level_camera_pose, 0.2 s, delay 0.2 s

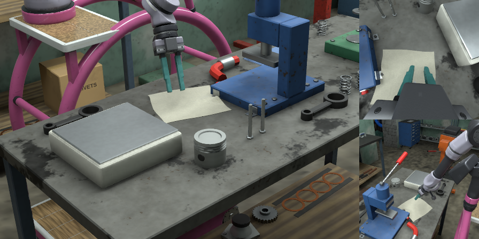R -35 691 1532, 14 86 -49, -95 -1 -30, 26. Camera 756, -2 46 89, 100 3 0
R491673633514586451405499470026

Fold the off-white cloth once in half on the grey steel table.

R484671626504585447404490476026
